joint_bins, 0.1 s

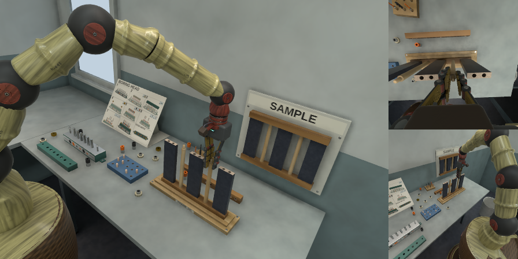R joints 41 28 18 76 0 58 -30, 537 -440 243, 0 0 -100, -20 -98 0, 14. Torso joints 250. Base. Camera -219 -688 812, 80 35 -48, 44 -89 9

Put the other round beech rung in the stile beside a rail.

128 128 128 128 128 128 128 48 128 128 128 128
